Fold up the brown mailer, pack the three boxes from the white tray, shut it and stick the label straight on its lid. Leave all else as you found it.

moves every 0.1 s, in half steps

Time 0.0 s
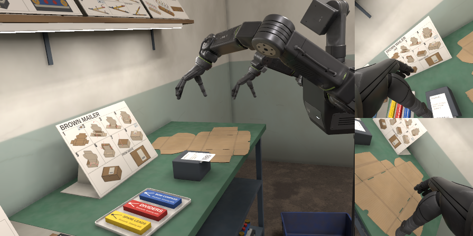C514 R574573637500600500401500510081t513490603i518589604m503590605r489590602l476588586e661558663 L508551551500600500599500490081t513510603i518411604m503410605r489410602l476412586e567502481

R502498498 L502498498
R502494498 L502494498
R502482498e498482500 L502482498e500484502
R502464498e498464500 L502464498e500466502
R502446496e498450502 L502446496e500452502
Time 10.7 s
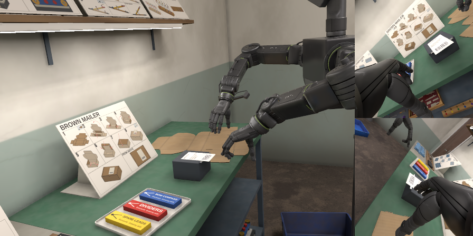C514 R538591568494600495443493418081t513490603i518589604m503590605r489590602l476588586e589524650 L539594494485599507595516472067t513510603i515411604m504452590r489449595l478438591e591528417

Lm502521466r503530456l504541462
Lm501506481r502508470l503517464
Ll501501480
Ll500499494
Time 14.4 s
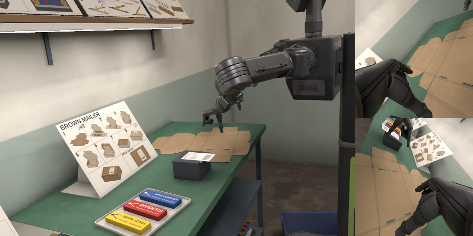C514 R560592650493600498412493453060t513490603i513587604m505536563r492534555l482533550e643525699 L528594583490599513571516432059t513510603i513413604m505464563r492466556l482467550e538528491

R489556483502502494500t500504501i500495501 L523542485504496498500t500489497i500512493e506528494
R483578475502504492500t500505500i500496499 L531562477506494498500t500489493i500512489e508540494
R477596471502504492500t500505501i499500500 L539578472506494496500t500489487i500507489
R476604467502504492500t500516502i500489501m500500498r500500498l500500498 L543588470506494496500t500493491
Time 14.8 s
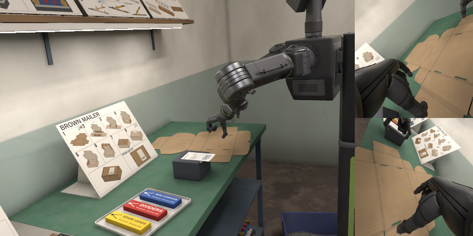C514 R557603647497600499411497455050t513496604i513580606m505536563r492534555l482533550e636531697 L532603580491598515573517434038t513496598i513428595m505464563r492466556l482467550e539533490

R481602473502504494500t500501500i500501499m500500499r500499500l501500500 L545588470506494498500t500495493i500502496
R487594479502504496500t500509501i501492501m500500499r500500499l501500499 L545586474504494498500t500498500i500503499
R495578488t500494498i500507498m500500501r500500501l500500501 L541576478t500495500i501507498m500500498r500500498l500500499
R498562494i500504498 L537564484t500500499i499500500m500500499r499500500l500500501
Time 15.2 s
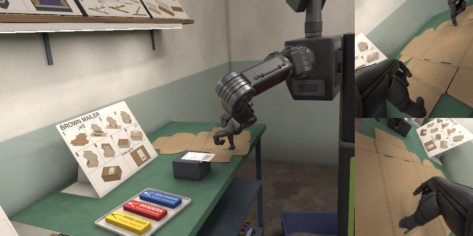C514 R554619643500600500410500456040t513504606i513575607m505536562r492534555l482533550e629541693 L539617576492598518576518437030t513491593i513432592m505464562r492466555l482467550e539540491

R502542498 L527548489i500498500l500500501
R502526500 L520534493m500500501r500500501
L512520497
hold
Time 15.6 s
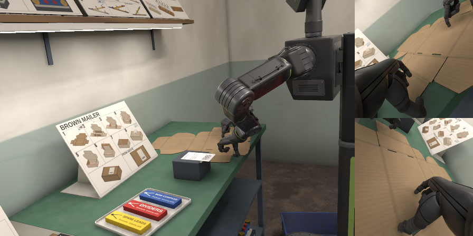C514 R554624643500600500410500456048t513498604i513580604m505536562r492534555l482533550e628545692 L542624575492598518576518437032t513491591i513430592m505464562r492466556l482467550e539544493

R502504500i500501500
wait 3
Ri500502500
hold
hold
Ri500502500 L494508502
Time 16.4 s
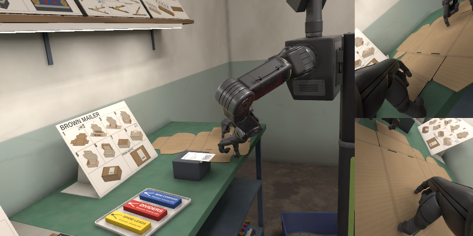C514 R554624643500600500410500456049t512497604i513581605m505536562r492534555l482533550e628545692 L542624575492598518576518437032t513491591i513430592m505464562r492466556l482467550e539545493

L488516503
L484518505
L482512505
R502504502500502500500 L482506505500502500500
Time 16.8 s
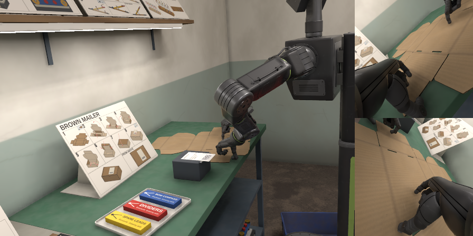C514 R554624643500600500410500456049t512498604i513581605m505536562r492534555l482533550e628545692 L540626576492598518576518437032t514492591i513430592m505464562r492466556l482467550e539545494

R504504504500506500500 L480504507500506500500t499500500
R504504506500510500500 L473504511500510500500
R504504506500514500500t501500500e508510500 L467502514500514500500
R506504508500518500500 L461502520502518502500t498499500
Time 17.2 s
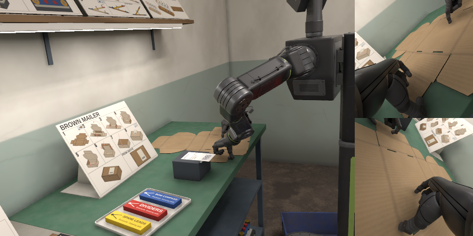C514 R554624643500600500408500462048t512499604i513582605m505536562r492534555l482533550e629546692 L536626577494598518572517433032t514492591i513430592m505464562r492466556l482467550e538544494

R508504510500522500500i500499500 L455502524502520502500
R508504510500522500500t502499500i500498500 L453502528502522502500
R508504510500524500500 L451502530500524502500t498499500
R508504510500524500500t501499499 L453502530500524500500t498500500
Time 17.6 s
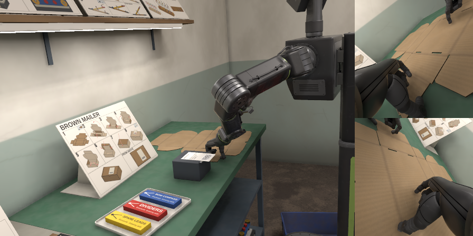C514 R555624645500600500404500473048t513498604i512582604m505536562r492534555l482533550e632549693 L528626582495598519563517424031t513491591i513430592m505464562r492466556l482467550e536542496

R508504510500522500500i500497500 L455502530500522500500
R508504508500520502500i500497501 L461502528502520500500t498500500
R508502508500518500500 L467502526502518502500
R508502506500514500500t500499501i500497501 L475502523502514502500t497500500
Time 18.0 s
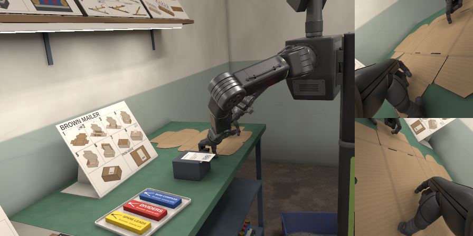C514 R556624646500600500401500484049t513498603i512583604m505536562r492534555l482533550e634552693 L522626586498598519554517418032t513491591i513430592m505464562r492466556l482467550e534541500

R506504506500510500500i500496501 L479502517500510502500
L487502511
R504504502500504500500
Ri501497500 L498502502502502500500
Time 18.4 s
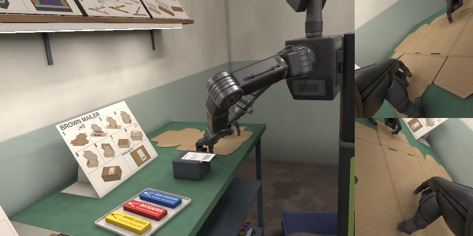C514 R556624646500600500401500487048t513498604i512581605m505536562r492534555l482533550e635552693 L520626588498598519552517416032t512491591i513430592m505464562r492466556l482467550e533540502

hold
Lt499499500
hold
hold
R504494500t499499500 L504494498
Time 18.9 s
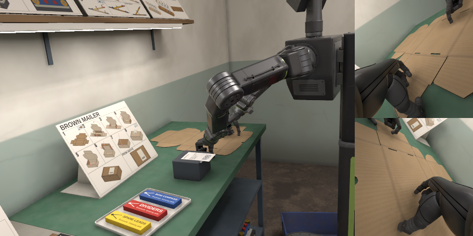C514 R556624646500600500401500488048t513498604i513580604m505536562r492534555l482533550e635553693 L520626588499598520551518416031t512491591i513430592m505464562r492466556l482467550e533540502

R504484500t499501498i500497497 L506486498t499502503i499497504
R504470496t500505494i500492490 L508468506t500509509i500491510
R506460490t500511487i500492487 L507456514t501512512i500492512
R507468486t501517495i500491500m500500499r500500499l501500499 L507460528498504502500t503508509
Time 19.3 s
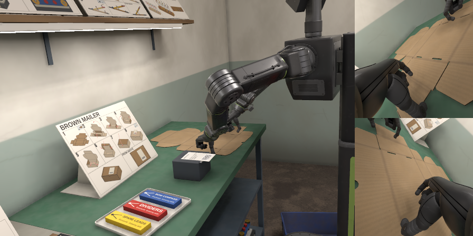C514 R557620646500600500401500488038t513504599i513571596m505536562r492534555l482533550e636551693 L521623589499598520551518416043t512498600i513422601m505464562r492466556l482467550e533538501

R505482482500502502500t500500499i500501499m500501500r500500501l501500500 L504474540494510502500t501503504i500498503
R503492474500502504500t500500497i500500497m500500501 L503484566490520502500t500500501i500499501
R506498462498504506500t499500500i501497498m500500499r500501500 L502488592488528501500
R506500448496504508500t500514498i501487497m500500497r500500498l500500498 L501486612486536503500t500501500
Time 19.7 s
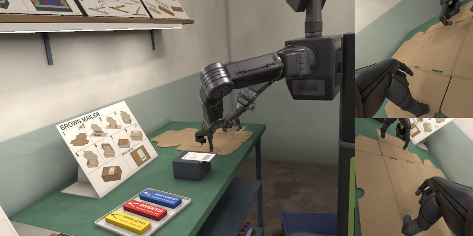C514 R557618641498600499401498490030t513510595i513568595m505537562r492534555l482533550e635552693 L521619600500599515541514410047t512501604i513419604m505464562r492466556l482467550e528534511

R509502438496506510500t500499498i500501498m500500499r500500499l499500500e487532483 L502484624484540503500
R509502428495506512500t500499500i500501499l499500500 L502484630482542503500
R510502426495506512500t499495496i499506498m500500502r500500501l500500501 L502484626482540503500
R509502434496504510500t500497497i500504499 L501488602486530503500
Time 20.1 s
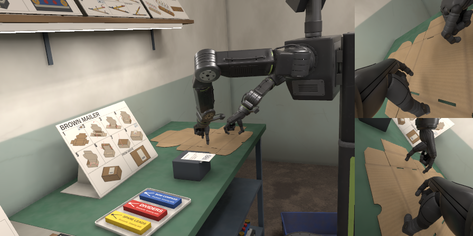C514 R558619631493600497401492492028t513511594i513567593m505537562r492534555l482533550e633558690 L521618618501600506522506403048t513502604i513420605m505464562r492466556l482467550e524523540

R506502450496504508500m500500501 L501492570492522504500
R506500460 L502500546496514504500
R504500464498502506500 L500504532496512502500
R504500464498502504500 L501508530496510502500e514504549
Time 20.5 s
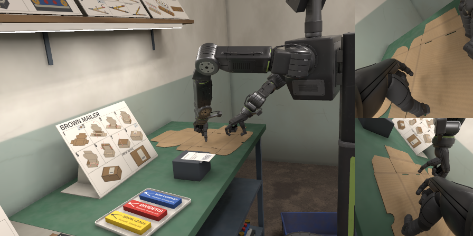C514 R559619623489599496401488495032t513509591i513570592m505537562r492534555l482533550e632563687 L521618629500600502510502401048t513502604i513420605m505464562r492466556l482467550e527518555

R506502456498504506500 L501520526496508502500e510518539
R507502444496506508500 L503534522
R509502438496506510500 L503544512500504500500
R507502442 L502544504500502500500
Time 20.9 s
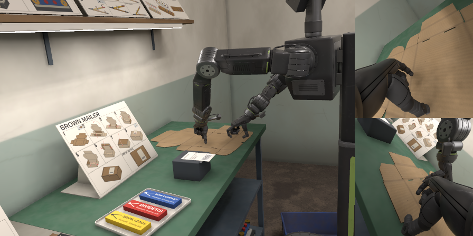C514 R559619615484599494401484498032t513509591i513570592m505537562r492534555l482533550e630568682 L521623632500600500507500400048t513502604i513420605m505464562r492466556l482467550e528522561

R506500456498504508500 L502534498
R504500468e489514483 L502524498
R503502482
R498502492 Li501500500
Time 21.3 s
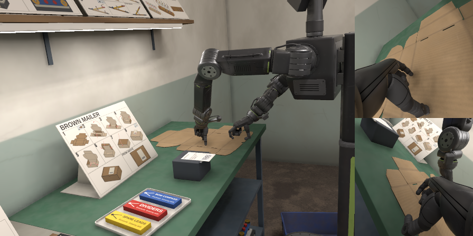C514 R560619610481598493402481499032t513509591i513570592m505537562r492534555l482533550e628571679 L521624633500600500507500400049t512503604i512419604m505464562r492466556l482467550e529524562

hold
hold
Lt501499501
Li501499501
hold
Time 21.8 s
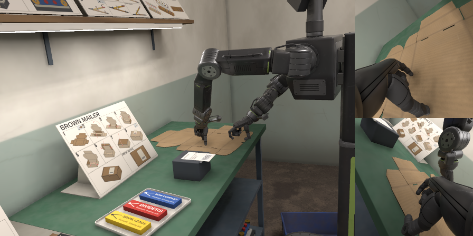C514 R560619609482598493402481499032t513509591i513570592m505537562r492534555l482533550e628571679 L521624633500600500507500400049t512503604i512420604m505464562r492466556l482467550e529524563

Lt502498501
R498500502 Lt502498500
Li502498500
hold
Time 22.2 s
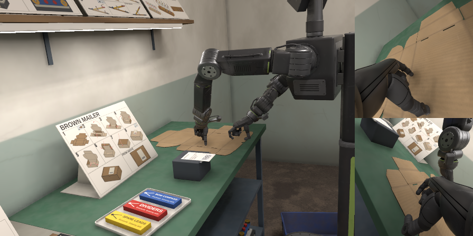C514 R560619610482598493402481499032t513509591i513570592m505537562r492534555l482533550e628571679 L521624633500600501507501400049t512503604i512420605m505464562r492466556l482467550e529524562

hold
hold
R498508502 L502528496
R496516502 L502532494
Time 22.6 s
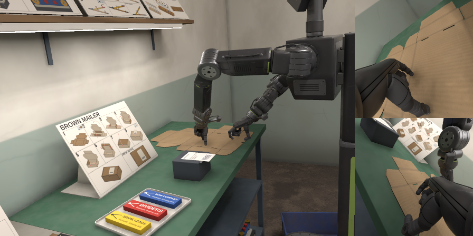C514 R560620610482598493402481499032t513509591i513570592m505537562r492534555l482533550e628571679 L521624633500600501507501400048t513503604i513420605m505464562r492466556l482467550e529524562

R496522502 L502532492
R496524504 L504532490t502498500i502498499
R494528506
R492530506
